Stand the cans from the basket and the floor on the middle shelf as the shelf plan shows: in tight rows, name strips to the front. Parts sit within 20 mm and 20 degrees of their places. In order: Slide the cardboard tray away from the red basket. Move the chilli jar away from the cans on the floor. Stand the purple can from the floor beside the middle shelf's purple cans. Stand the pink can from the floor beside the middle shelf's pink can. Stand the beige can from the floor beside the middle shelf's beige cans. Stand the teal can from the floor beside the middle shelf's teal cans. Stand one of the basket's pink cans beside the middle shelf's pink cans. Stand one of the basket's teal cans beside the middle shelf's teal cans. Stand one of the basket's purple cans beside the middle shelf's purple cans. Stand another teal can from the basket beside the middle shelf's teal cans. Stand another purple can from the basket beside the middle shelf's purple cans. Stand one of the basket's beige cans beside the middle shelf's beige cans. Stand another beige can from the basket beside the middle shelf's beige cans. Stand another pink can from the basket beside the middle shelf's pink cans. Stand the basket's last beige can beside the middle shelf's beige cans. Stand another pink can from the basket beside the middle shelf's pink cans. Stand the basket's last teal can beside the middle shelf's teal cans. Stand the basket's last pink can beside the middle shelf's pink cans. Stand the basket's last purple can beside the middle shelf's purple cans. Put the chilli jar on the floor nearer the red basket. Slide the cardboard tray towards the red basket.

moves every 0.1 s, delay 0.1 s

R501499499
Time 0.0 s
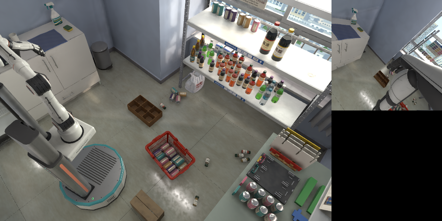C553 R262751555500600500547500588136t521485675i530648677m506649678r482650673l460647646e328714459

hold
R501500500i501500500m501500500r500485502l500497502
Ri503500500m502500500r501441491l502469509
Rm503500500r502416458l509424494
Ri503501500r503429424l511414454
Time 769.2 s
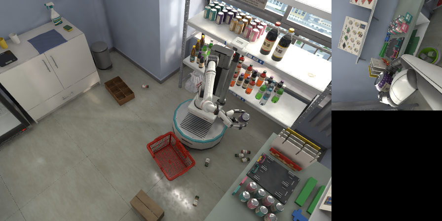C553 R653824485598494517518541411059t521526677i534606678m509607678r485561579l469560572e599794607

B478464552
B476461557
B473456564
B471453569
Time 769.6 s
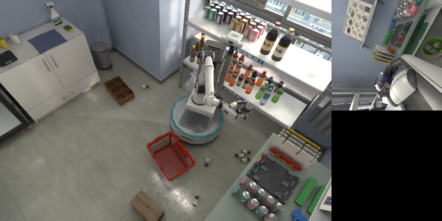C553 R664824511594494533532541415059t521526677i534606678m509607678r485561579l469560572e590794623

B470450573
B468447576
B467445578
B467444581
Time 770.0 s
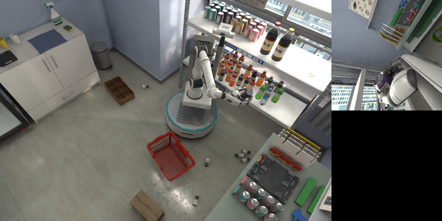C553 R672824549584494553551541424059t521526677i534606678m509607678r485561579l469560572e573794642

B467444581
B466442583
B466442582
B466442583
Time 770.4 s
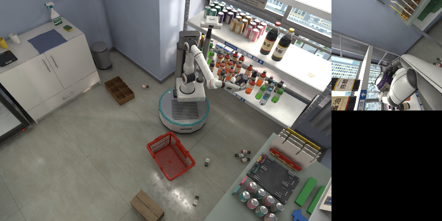C553 R669824592568494573568541439059t521526677i534606678m509607678r485561579l469560572e551794658

B467444581
Rt506532493i497482497m499483495 B468446578
B469448575
B470450572
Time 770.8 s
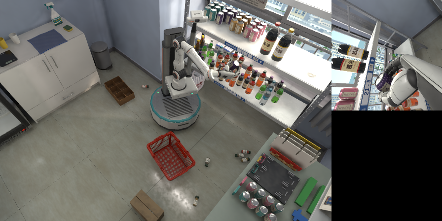C553 R657824633549494587581541457059t522526677i533606678m509607678r485561579l469560572e527794667

B472453569
B473456564
Rt503532493 B475460559
B477463554
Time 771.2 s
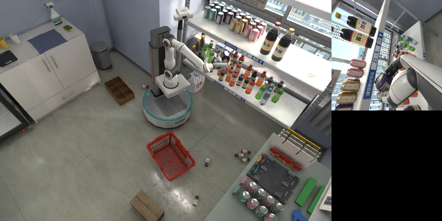C553 R639824663530494595588541475059t523526677i533606678m508606678r485561579l469560572e506794670

B480468546
B482472540
B485478533
B488482527
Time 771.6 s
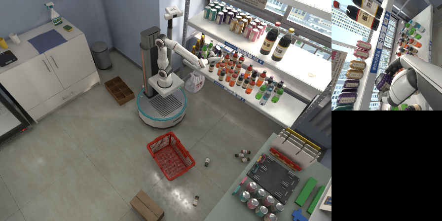C553 R624824681517494598590541487059t522526677i533606678m508606678r485561579l469560572e492794670

B492487520
Rt502532493i499482497 B495492512
hold
hold
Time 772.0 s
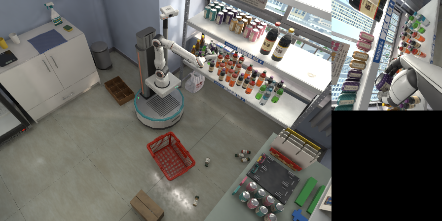C553 R618824687512494599591541492059t522526677i533606678m508606678r485561579l469560572e487794670

hold
hold
R499498500
R500495500500500499500
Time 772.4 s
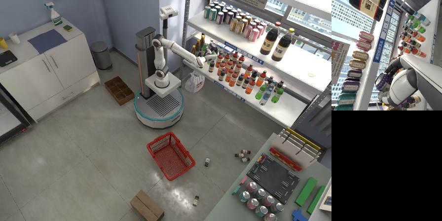C553 R618824687512494599591541492059t521526677i533606678m508606678r485561579l469560572e488794669

R501491501499499498500
R502486501499499497500
R503481501499499496500
R503479502498499496500
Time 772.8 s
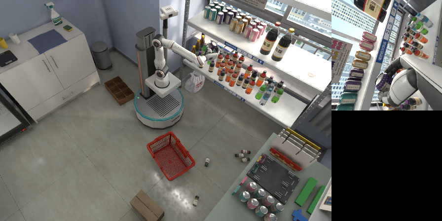C553 R619819688510495599593537492059t521526677i533606678m508606678r485561579l469560572e488794669

R502478502498499495500
R501477501499499495500
R500476501499498495500
R500476502498498495500
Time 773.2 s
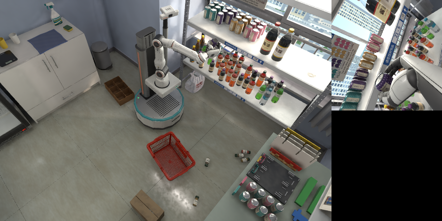C553 R620809688508498600595530493059t521526677i533606678m508606678r485561579l469560572e489794669

R500477502498499495500
R499476502499499495500
R498476502499499495500
R498476502499499495500
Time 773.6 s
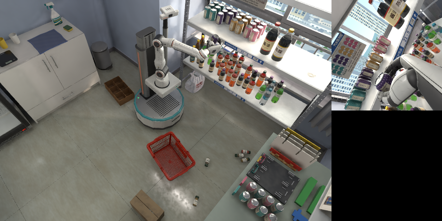C553 R620800690505501600597523495059t521526677i533606678m508606678r485561579l469560572e489794669

R497476502499498495500
R497477502499498495500
R498478502499499495500
R498478503499499495500
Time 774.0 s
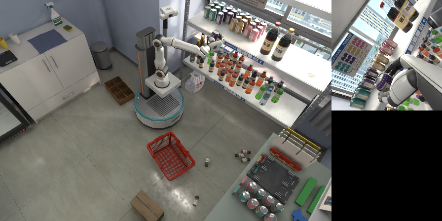C553 R619790691503503600599515497059t521526677i533606678m508606678r485561579l469560572e489794668

R497479503499499495500
R497480504499499495500
R498481505499498496500
R499483505499498496500
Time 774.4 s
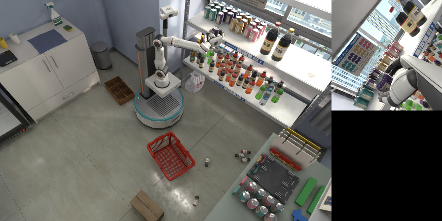C553 R619782693501506600600508499059t521526677i533606678m508606678r485561579l469560572e490794668

R499484505499499496500
R499485505499500497500
R500486506499499497500
R502488506499499497500
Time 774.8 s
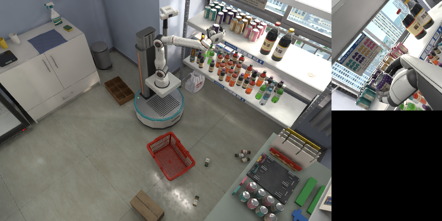C553 R619776696499508600600503500059t521526677i533606678m508606678r485561579l469560572e491794667

R504490507
R505492508500500498500
R507495509
R511498512500500499500
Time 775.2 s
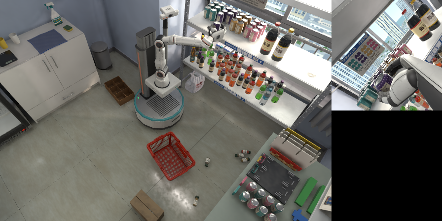C553 R622773699499509600600500501059t521526677i533606678m508606678r485561579l469560572e494794666

R516500518
R523503523
R527505528
R528510528
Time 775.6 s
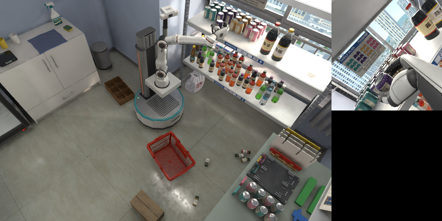C553 R632775710498509600600500502059t521526677i533606678m508606678r485561579l469560572e501794665

R525513526
R519512520
R513509514
R506503506
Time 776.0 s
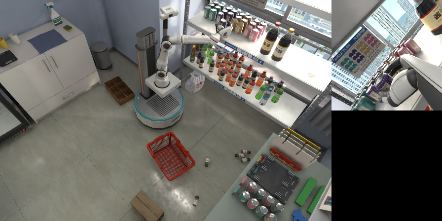C553 R642780719498509600600500502059t521526677i533606678m508606678r485561579l469560572e508795665

hold
hold
hold
hold
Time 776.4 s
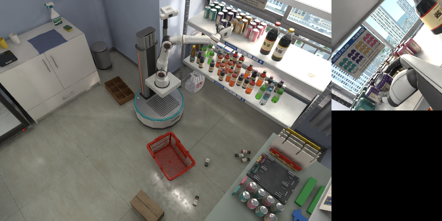C553 R642780719499509600600500501059t521526677i533606678m508606678r485561579l469560572e508795665

R499499500
hold
R498499501
hold
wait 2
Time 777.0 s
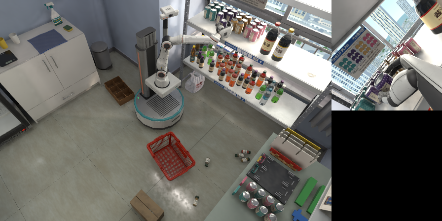C553 R642781720499509600600500501059t521526677i533606678m508606678r485561579l469560572e508795665

R499503508
R499507518
R498509525500500501500
R498509525
R498509520
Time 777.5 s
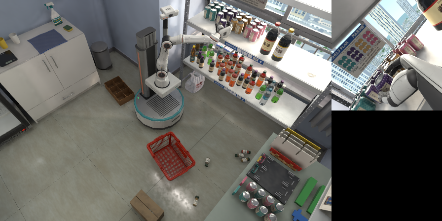C553 R642784728498509600600501501059t521526677i533606678m508606678r485561579l469560572e507795666

R498508514500501501500
R498508509
R499507506
R499507503
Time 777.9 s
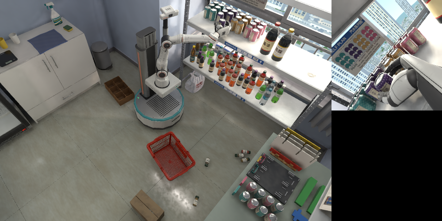C553 R642788734499509600600502501059t521526677i533606678m508606678r485561579l469560572e506795666

R499506501
R499504501
hold
hold
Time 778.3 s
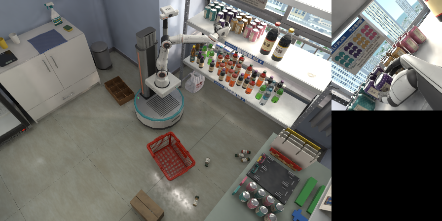C553 R642790735499508600600501500059t522526677i534606678m509606678r485561579l469560572e506795666

R500503500
Rt501524495i498487497m500488497
R500502500t500508499i499496499m500496499
R500500500t500499500i500501500m500501500
Rt500499500i500502500
R499501500t500499500i500502500m500502500
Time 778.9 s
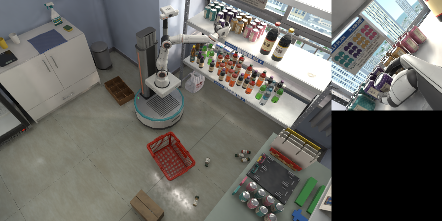C553 R642790735499509600600502500064t522523677i534607678m509608678r485561579l469560572e506795666

Rt500499500i500503500m500502500
R499498499t500496500i500506500m500506500r500499502l500499502
R499497499t500495500i500506500m500506500l500500504
R499497498t500496500m500504500r500497509l501498505
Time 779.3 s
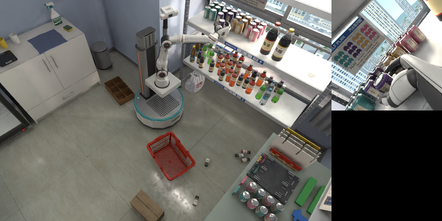C553 R642790735499509600600502500073t522519677i534613678m509613678r486560581l468559574e506795666

R500499490t500499500r500498506l502497508
R500501482500501500500l501498505
R498502479499503501500r500498505l500500504
R496501481498505501500t500504500i500497500m500497500r500499507l501499504
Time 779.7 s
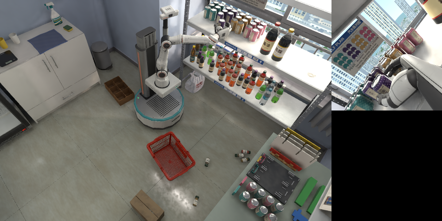C553 R642790729502509600600503498075t522518677i534614678m509614678r486557588l469557581e505795666

R493501486496510500500t500509500i500492500m500492500
R491501492494514500500t500512500i500488500m500488500
R489501497493515500500t500511500i500488500m500488500
R489502500492514501500t500502500i500498500m500499500r500501500
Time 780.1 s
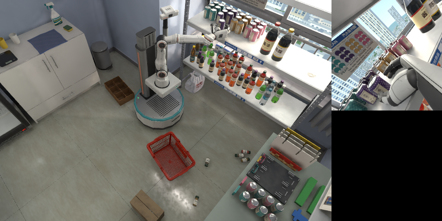C553 R640792724520516597598502480052t522529677i534603678m509602678r486557594l470556584e492794666

R490501501493513501500t500512498i499494499m499495499r500501497l500500498
R492500501495512500500t499502500i500498500m500498500r500501500l500500501
R494501501496509501500t500505499i500495499m500496499r500500499l501500500
R494501501496507501500t501514497i500491498m500492498r500500497l501500497
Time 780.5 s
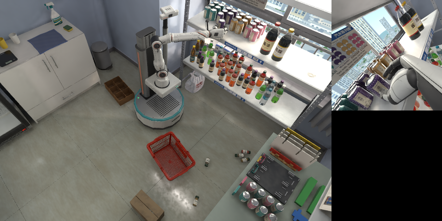C553 R638793724536524590593502463043t521535676i533599678m509599677r486557593l470556584e482795664

R495500500496507501500t500499500i500501500m500500501r500500501l501500500
R496499501497506501500m500502501l500500501
R496500501498505501500
R497500501498504500500
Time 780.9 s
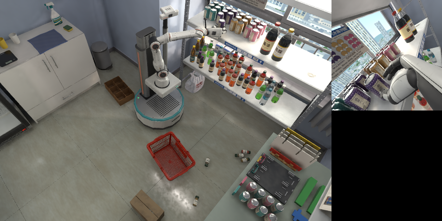C553 R637794725544528585589501454043t521535676i533599678m509599678r486557594l470556584e479796662

R497500502498504500500
R498500502498504501500
R498500502498504501500
R498499502499504501500
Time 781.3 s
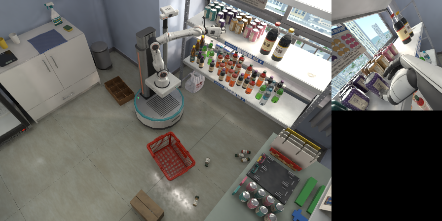C553 R636794726549531581586500449044t521534676i533599678m509599678r486557594l470556584e478796661

R497499502499504501500
R498499501498504500500
R498500502498504500500
R498500502499503501500
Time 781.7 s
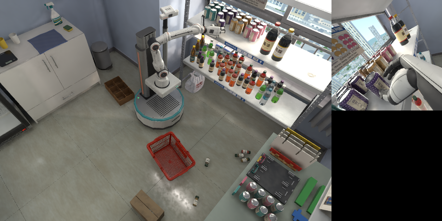C553 R636794726554534577582500443044t521534676i533599678m509599678r486557594l470556584e478796660

R501499503
R504499506
R505500508
R505500509
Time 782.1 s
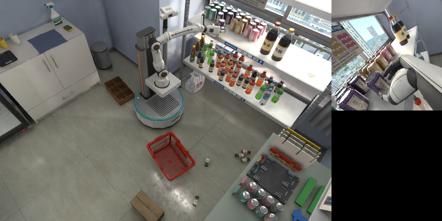C553 R637794729554534577582500442044t521534676i533600678m509599678r486557594l470556584e480796660

R507500511
R509499513i500499500
R511500516
R512499518
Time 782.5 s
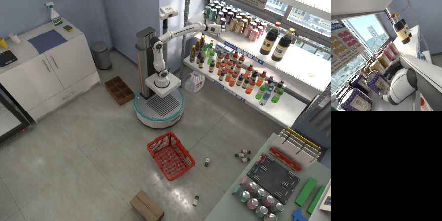C553 R641794735554534577582500442045t521533676i533600678m509599678r486557594l470556584e486795662

R512500519t500500501
R512499517
R510499515
R508499513t501501500i501499500
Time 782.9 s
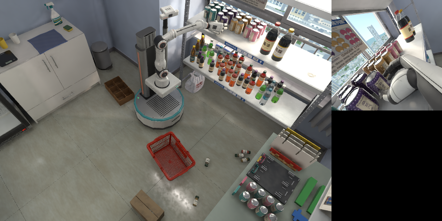C553 R647794743554534577582500442045t521533677i533599678m509599678r486557594l470556584e493794665

R507499510
R505499507t501502499
R504499506i500499500
R503499505
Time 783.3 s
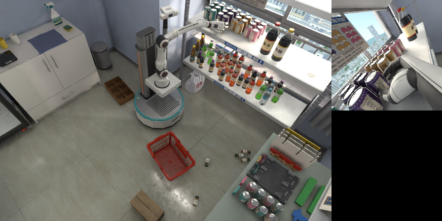C553 R650794747554534577582500442045t522534677i534599678m509599678r486557594l470556584e497794667

R503499505
R502499504t500501500i499499500
R501499502
Ri499498500
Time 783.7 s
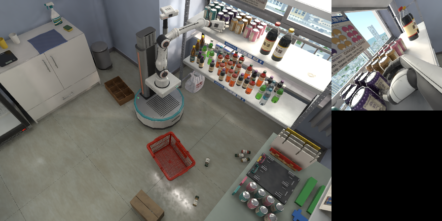C553 R651794749554534577582500442044t522534676i534599678m509599678r486557594l470556584e499794668

hold
Rt500501500
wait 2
R500499499
R500499498
Ri500499499
Ri500500499
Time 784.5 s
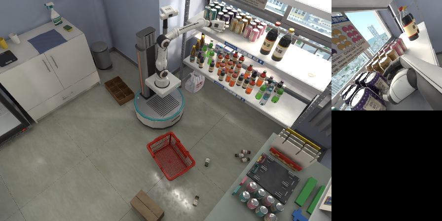C553 R651794749554534577582500442044t521534677i533598678m509599678r486557594l470556584e499794668

Ri500501500
hold
R497499496t500497500i500505500m500504500
R494499491t500496500i500504500
R490498486
R486498481
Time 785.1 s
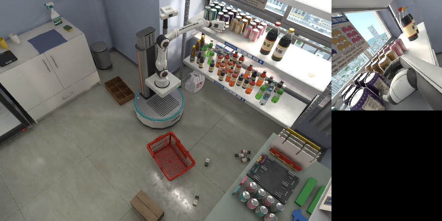C553 R650794746554534577582500442051t521531677i533602678m509603678r486557594l470556584e496794666

R483492477
R481482474
R478475471
R473474469
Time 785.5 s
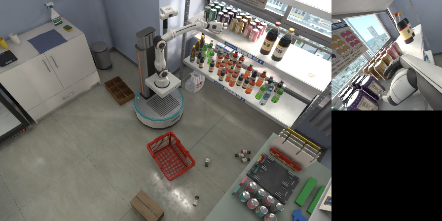C553 R642789736554533577582500442052t521530677i533603678m509603678r486557594l470556584e486795662

R469476467
R466480465
R466486466
R468492468
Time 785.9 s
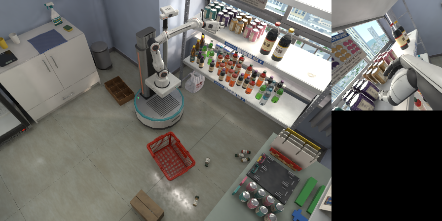C553 R628780722554533577582500442052t521530677i533603678m509603678r486557594l470556584e471798658

R474496473
R480497480
R489498489
R496500495
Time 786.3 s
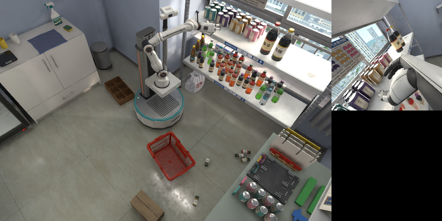C553 R618778711554533577582500442052t521530677i533603678m509603678r486557594l470556584e462801658

hold
hold
hold
R504508497499502501500t500495500i500505500m500505500
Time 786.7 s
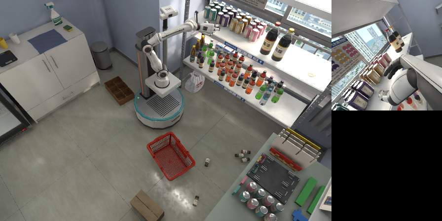C553 R617778711554534577582500442052t521530677i533603678m509603678r486557594l470556584e462801659

R508518493497503503500t500489500i500511500m500511500
R512529486495505504500t500489500i500511500m500511500
R514535478494507505500
R513539471494509505500m500502500
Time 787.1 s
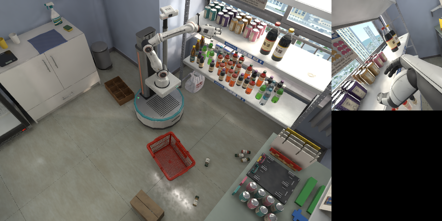C553 R622790705557542570577501436074t521519677i533614678m509615678r486557594l470556584e463800659

R509538467494510504500
R506537464493511504500
R504536463493511505500
R502535462492511505500
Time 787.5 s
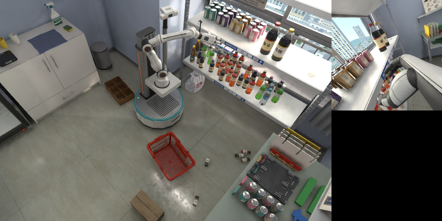C553 R626807689564552557567499426076t521518677i533614678m509615678r486557594l470556584e461801661

R501535462492510504500
R499536462492510504500
R498537462492510504500
R497538464491510504500
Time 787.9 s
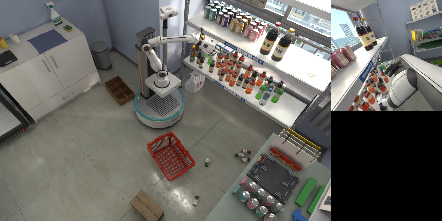C553 R626824672567561541556494417076t521518677i533614678m509615678r486557594l470556584e460801663

R497539467491509505500
R497540469491507506500
R498542472491506506500
R498542477490505506500
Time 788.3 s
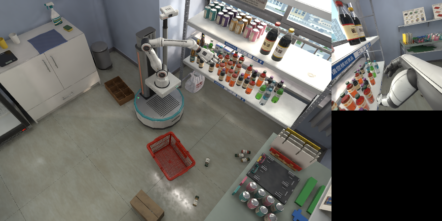C553 R625842658566571526548487413076t521518677i533615678m509615678r486557594l470556584e461801665

R499543482490504506500
R500545487490502506500
R502545493491500507500
R503546499491498508500
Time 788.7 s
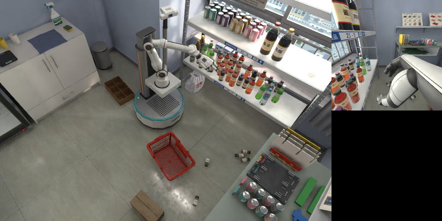C553 R625862651559580513548479415076t521518677i533615678m509615678r486557594l470556584e468798665

R503547503491497508500
R503547508492495507500
R503547513493493507500
R502547517493492508500
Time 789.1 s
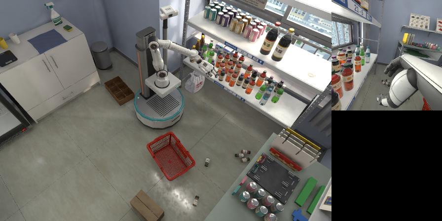C553 R626884654548587507557475422076t521518677i533615678m509615678r486557594l470556584e480795665

R501547521493491508500
R500547523494491507500
R498547525495490507500
R496545526495490507500
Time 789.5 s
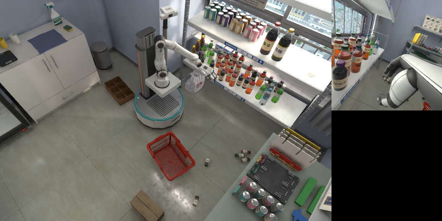C553 R626905665536593504570475434076t521518677i533615678m509615678r486557594l470556584e495794666

R495544526495489508500
R492545528496489508500
R490544528496489507500
R488542527496488507500
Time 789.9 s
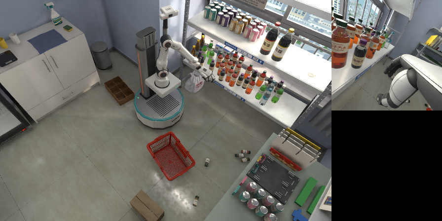C553 R623926677525597501583479448076t521518677i533615678m509615678r486557594l470556584e509795670

R486542527497488507500
R483542527497489508500
R481542526497489508500
R479541525498488507500
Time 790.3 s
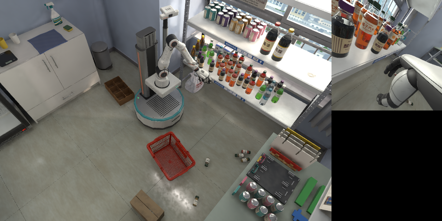C553 R615945689513599498593487464076t521518677i533615678m509615678r486557594l470556584e522799677

R477541524498488508500
R474540522497488508500
R472540520497489508500
R469539518498489508500
